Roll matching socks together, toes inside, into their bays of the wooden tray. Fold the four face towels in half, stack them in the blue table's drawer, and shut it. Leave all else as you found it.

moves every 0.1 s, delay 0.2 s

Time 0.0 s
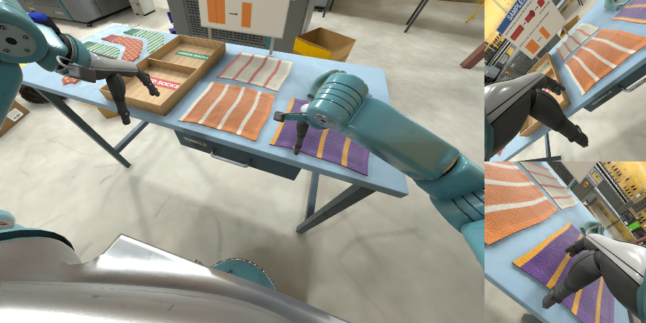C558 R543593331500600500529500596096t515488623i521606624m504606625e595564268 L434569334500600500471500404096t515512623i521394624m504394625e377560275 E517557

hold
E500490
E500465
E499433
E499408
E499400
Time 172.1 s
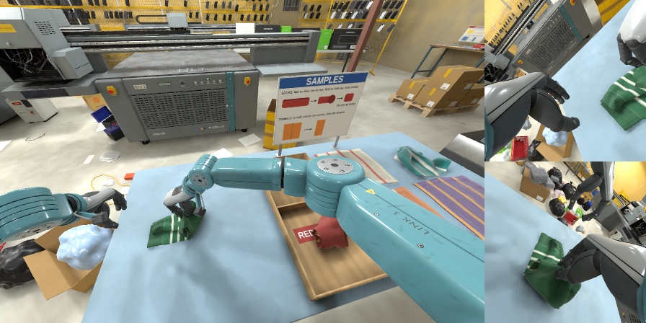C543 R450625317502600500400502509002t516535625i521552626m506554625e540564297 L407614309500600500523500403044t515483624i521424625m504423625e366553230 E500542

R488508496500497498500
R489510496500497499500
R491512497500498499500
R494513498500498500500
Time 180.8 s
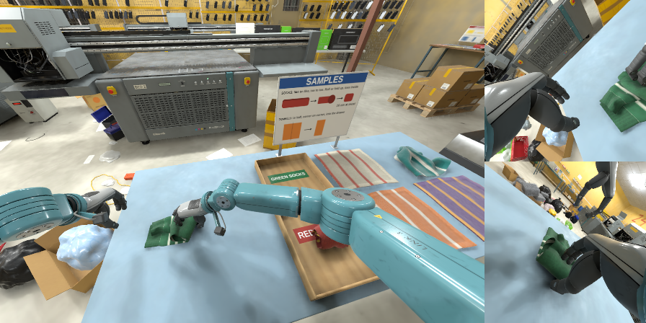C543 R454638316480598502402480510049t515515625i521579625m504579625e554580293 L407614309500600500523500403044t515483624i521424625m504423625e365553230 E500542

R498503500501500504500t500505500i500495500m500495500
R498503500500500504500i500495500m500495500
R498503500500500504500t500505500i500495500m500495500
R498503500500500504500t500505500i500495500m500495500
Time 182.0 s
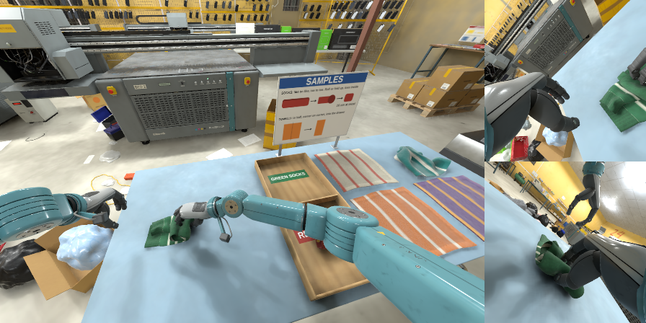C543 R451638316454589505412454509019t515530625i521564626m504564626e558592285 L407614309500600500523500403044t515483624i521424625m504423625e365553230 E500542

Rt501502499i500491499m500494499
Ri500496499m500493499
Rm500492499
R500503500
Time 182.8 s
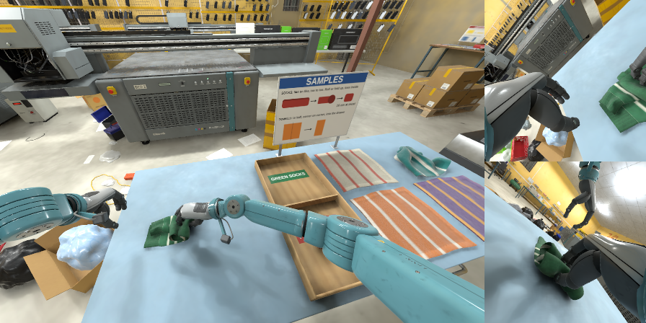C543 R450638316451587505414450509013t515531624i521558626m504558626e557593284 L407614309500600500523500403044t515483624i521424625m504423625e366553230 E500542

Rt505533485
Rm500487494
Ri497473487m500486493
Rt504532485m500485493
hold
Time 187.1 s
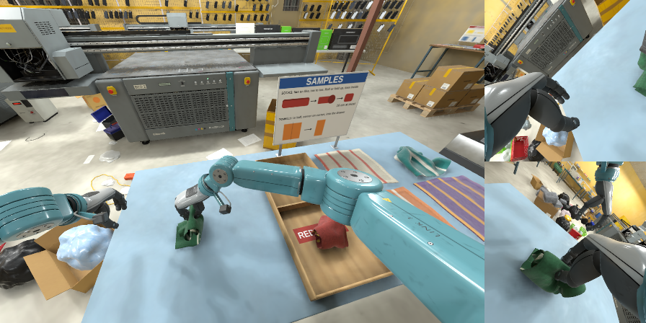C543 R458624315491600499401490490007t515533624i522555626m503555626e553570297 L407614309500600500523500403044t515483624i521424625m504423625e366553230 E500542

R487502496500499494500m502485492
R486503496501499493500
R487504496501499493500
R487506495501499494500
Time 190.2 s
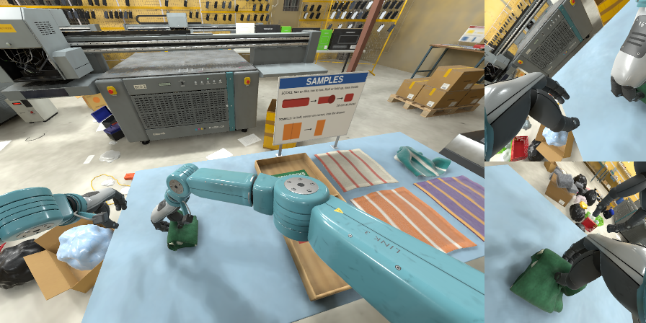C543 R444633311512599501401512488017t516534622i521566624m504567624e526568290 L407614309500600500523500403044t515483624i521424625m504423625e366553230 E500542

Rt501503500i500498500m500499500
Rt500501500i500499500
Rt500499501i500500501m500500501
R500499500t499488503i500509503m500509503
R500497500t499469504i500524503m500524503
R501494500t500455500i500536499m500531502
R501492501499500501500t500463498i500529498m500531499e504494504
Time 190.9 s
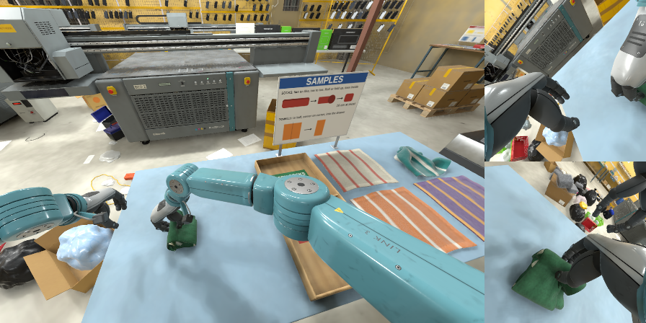C543 R444632310512599501401512488024t515531624i521570626m504571626e526568290 L407614309500600500523500403044t515483624i521424625m504423625e366553230 E500542

R501492501t500477496i500518497
R500492500500500501500i500507498
R500492500500500502500
R501492501
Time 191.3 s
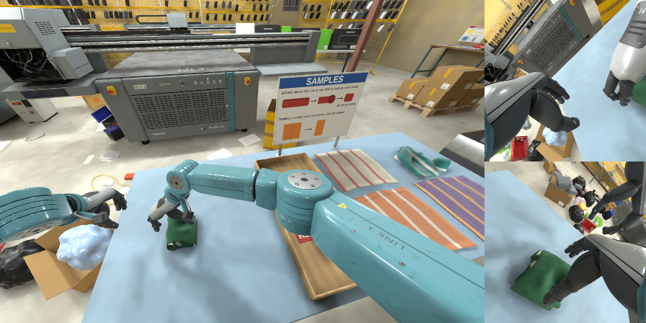C543 R444629311511599501401511488096t515490624i521604625m504605626e528566291 L407614309500600500523500403044t515483624i521424625m504423625e366553230 E500542

R502492501500501501500
R502492500500501502500
R502493500500500502500
R503493500499500502500
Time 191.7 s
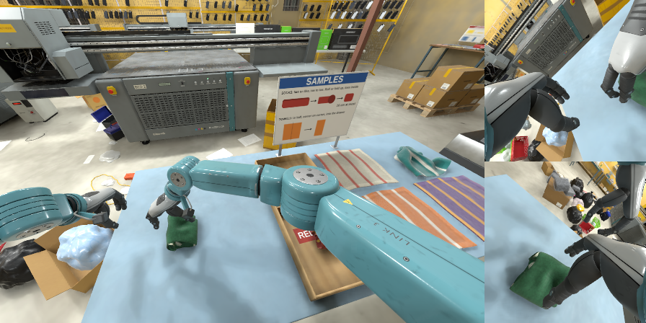C543 R445625311508600501401508489096t515488623i521602625m504606626e531565293 L407614309500600500523500403044t515483624i521424625m504423625e366553230 E500542

R504493501499500502500
R505494501500500503500
R506494501500500503500
R506494501500500503500
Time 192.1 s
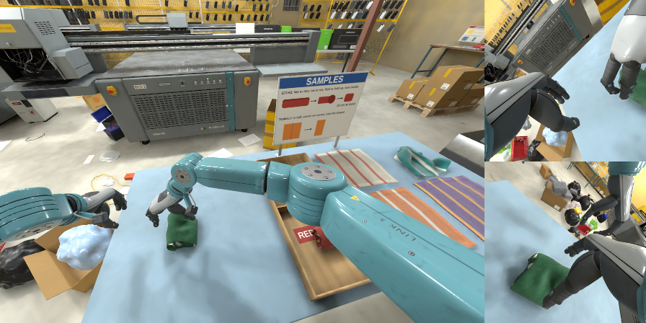C543 R446623311506600500401506489096t515488623i521602625m504606626e534564294 L407614309500600500523500403044t515483624i521424625m504423625e366553230 E500542

R505495501
R505496501499500502500
R504497500
R503498500500500501500
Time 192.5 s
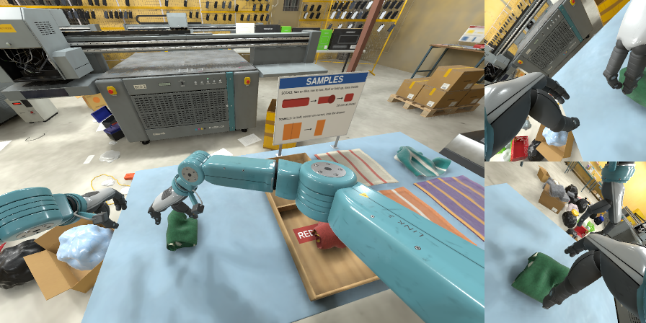C543 R448620311502600500401502489096t515488623i521602625m504606626e538564296 L407614309500600500523500403044t515483624i521424625m504423625e366553230 E500542

hold
hold
hold
R499504500500499500500
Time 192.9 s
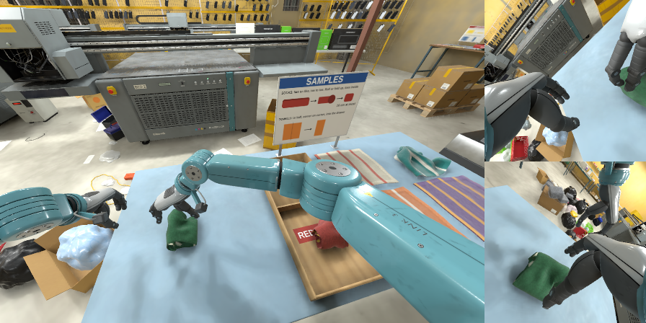C543 R449620312500600500401500489096t515488623i521602625m504606626e541564297 L407614309500600500523500403044t515483624i521424625m504423625e366553230 E500542

R498509499500498500500
R498515498500497500500
R498518499
R498519499500498501500
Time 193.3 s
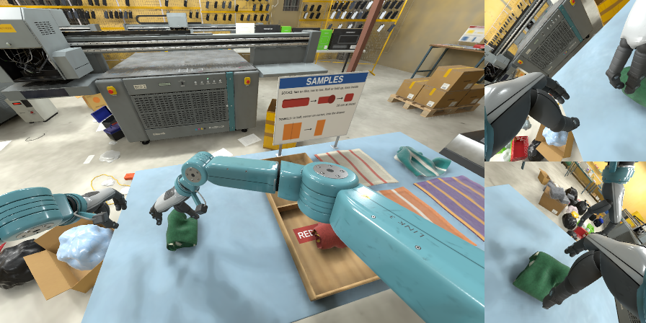C543 R448623311500600500401500487096t515488623i521602625m504606626e539567296 L407614309500600500523500403044t515483624i521424625m504423625e366553230 E500542

R499520499
R500520500500500500500e495507496
R500519500
R500518501
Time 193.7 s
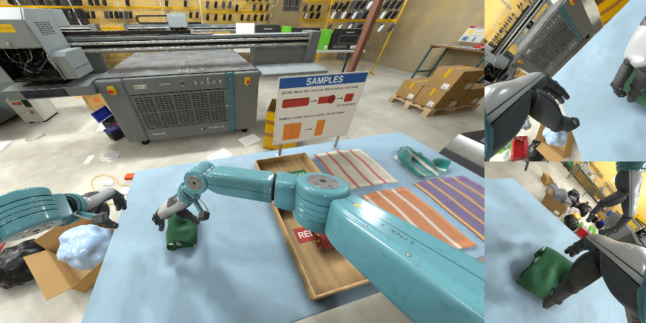C543 R448632311500600500401500485096t515488623i521602625m504606626e537571293 L407614309500600500523500403044t515483624i521424625m504423625e366553230 E500542

R500517500
R500512500
R500508500
R500504500
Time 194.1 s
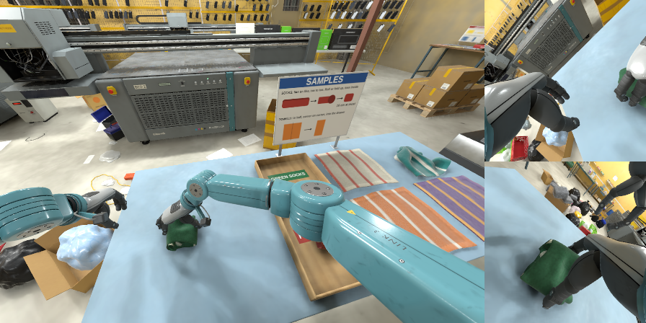C543 R448638311500600500401500485096t515488623i521602625m504606626e536574292 L407614309500600500523500403044t515483624i521424625m504423625e366553230 E500542

hold
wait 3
R500501500
hold
R500501500
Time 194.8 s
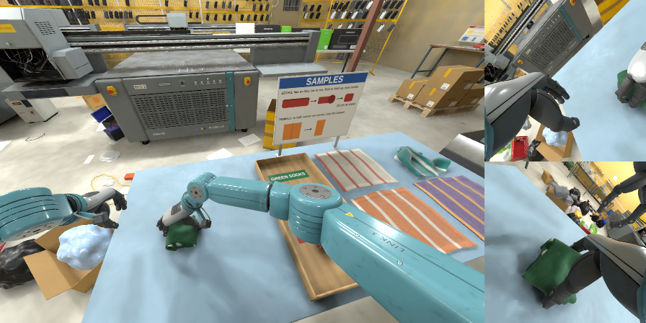C543 R448640311500600500401500485096t515488623i521602625m504606626e535575291 L407614309500600500523500403044t515483624i521424625m504423625e366553230 E500542

R500501500
R500502500
hold
hold
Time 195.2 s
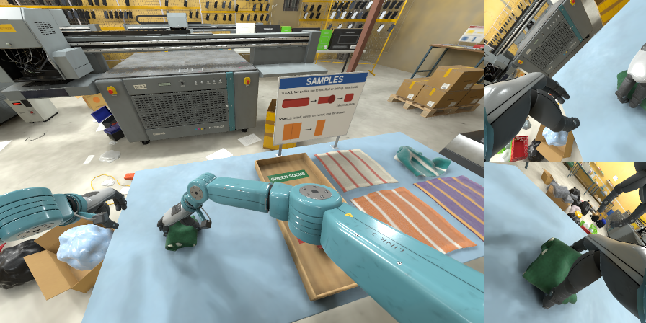C543 R448640311500600500401500485096t515488623i521602625m504606626e535575291 L407614309500600500523500403044t515483624i521424625m504423625e366553230 E500542

Rm500500499
Rt500506502i500501500m500499500
R500501500t500509502i500497500m500495500
R500501500
Rt500505500i500496500
Rt500503500i500496500m500495500
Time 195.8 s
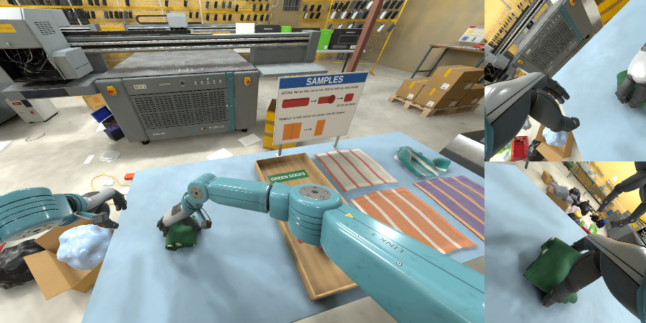C543 R448640311500600500401500485096t515492624i521602626m504606625e535575291 L407614309500600500523500403044t515483624i521424625m504423625e366553230 E500542

R500502500t500503500i500496500m500495500
Rt500504500i500496500m500495500
Ri500496500m500494501
Rt500504500i500496500m500494501
Rt500504500i500496500
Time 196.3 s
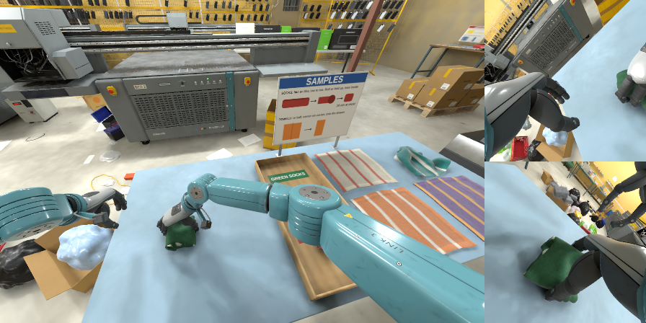C543 R448641311499600500401499485084t515498625i521594626m504601625e535576291 L407614309500600500523500403044t515483624i521424625m504423625e366553230 E500542

Rt500504500i500496500m500495500
Rt500504500i500496500m500495500
R501501500t500504500i500496500m500495500
Rt500505500i500496500m500495500
Rt500505500i500496500m500495500
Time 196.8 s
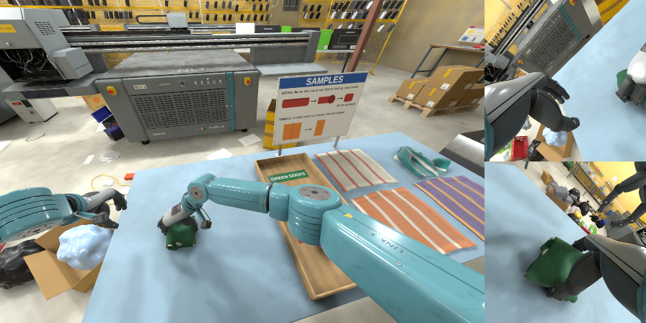C543 R448640311499600500401499485074t515503624i521588626m504596625e535575291 L407614309500600500523500403044t515483624i521424625m504423625e366553230 E500542

R501502501i500496500m500495500
Rt500505500i500495500m500495500
R500501500m500495500
Rt500505500i500495500m500495500
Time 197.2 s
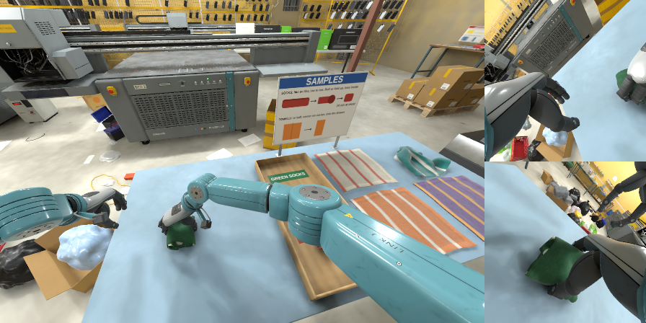C543 R448640311500600500401500485067t515506624i521586625m504591625e535575291 L407614310500600500523500403044t515483624i521424625m504423625e366553230 E500542

Rt500505500i500495500m500495500
Rt500505500i500495500m500495500
Rt500505500i500495500m500495500
R500502500i500495500m500495500
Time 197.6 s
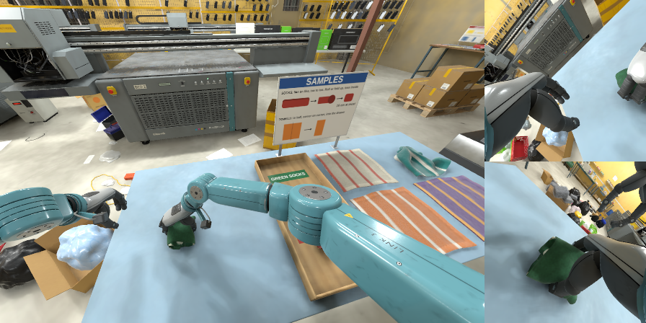C543 R448640311500600500401500485058t515510624i521581625m504585625e535575291 L407614309500600500523500403044t515483624i521424625m504423625e366553230 E500542

Rt500504500i500495500m500495500
Rt500504500i500495500m500495500
R501501500t500504500i500495500m500495500
Rt500505500i500495500m500495500
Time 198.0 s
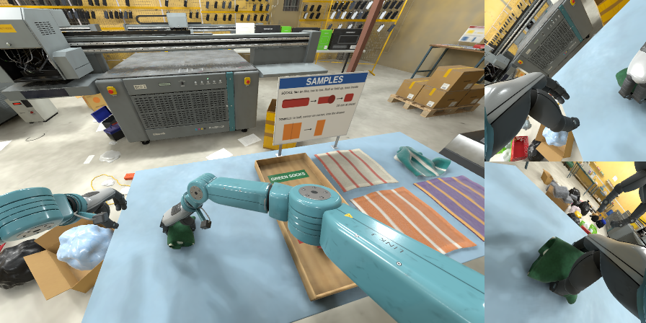C543 R448640311500600500401500485051t515513624i521578626m504580625e535575291 L407614309500600500523500403044t515483624i521424625m504423625e366553230 E500542

Ri500494500m500495500
R500502501t500504500i500494500m500495500
Rt500505500i500494500m500495500
Ri500493500m500495500
